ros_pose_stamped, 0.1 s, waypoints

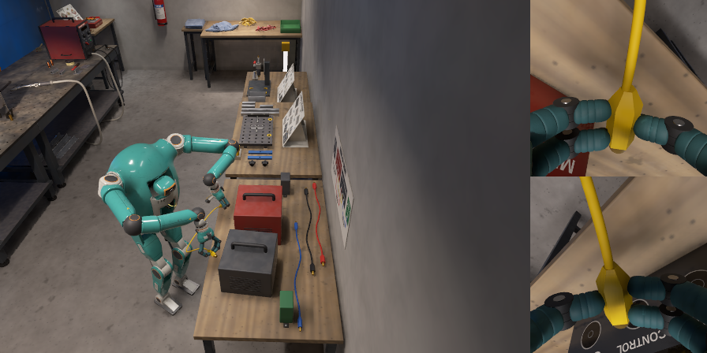R 542 -115 92, 32 -6 -95, 20 98 0, 16, tips 0 -19 131, 12 14 131, -12 14 130. L 369 215 91, 11 29 -95, -93 36 0, 15, tips 0 19 131, 12 -13 131, -12 -13 130. Base. Camera 1479 -1060 1565, -43 67 -60, 85 53 -1
right_pose: {position: {x: 0.5424, y: -0.1154, z: 0.0922}, orientation: {x: 0.100, y: 0.982, z: -0.015, w: 0.162}}
right_gripper: {position: 0.0157}
right_thumb: {thumb_x: 0.0000, thumb_y: -0.0187, thumb_z: 0.1307}
right_index: {index_x: 0.0115, index_y: 0.0141, index_z: 0.1307}
right_middle: {middle_x: -0.0115, middle_y: 0.0141, middle_z: 0.1303}
left_pose: {position: {x: 0.3691, y: 0.2148, z: 0.0906}, orientation: {x: -0.559, y: 0.814, z: 0.092, w: 0.130}}
left_gripper: {position: 0.0151}
left_thumb: {thumb_x: 0.0000, thumb_y: 0.0191, thumb_z: 0.1305}
left_index: {index_x: 0.0115, index_y: -0.0128, index_z: 0.1308}
left_middle: {middle_x: -0.0115, middle_y: -0.0132, middle_z: 0.1299}
base: {forward: 0.0000, left: 0.0000, turn_left: 0.000}

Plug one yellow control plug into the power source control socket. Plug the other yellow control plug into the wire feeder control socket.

right_pose: {position: {x: 0.5523, y: -0.1291, z: 0.1032}, orientation: {x: -0.039, y: 0.985, z: 0.008, w: 0.165}}
right_gripper: {position: 0.0013}
right_thumb: {thumb_x: 0.0000, thumb_y: 0.0023, thumb_z: 0.1147}
right_index: {index_x: 0.0115, index_y: -0.0009, index_z: 0.1217}
right_middle: {middle_x: -0.0115, middle_y: -0.0019, middle_z: 0.1213}
left_pose: {position: {x: 0.4178, y: 0.1440, z: 0.1014}, orientation: {x: -0.430, y: 0.888, z: 0.070, w: 0.143}}
left_gripper: {position: 0.0002}
left_thumb: {thumb_x: 0.0000, thumb_y: -0.0029, thumb_z: 0.1135}
left_index: {index_x: 0.0115, index_y: 0.0032, index_z: 0.1208}
left_middle: {middle_x: -0.0115, middle_y: 0.0037, middle_z: 0.1202}
base: {forward: -0.0002, left: 0.0001, turn_left: 0.000}
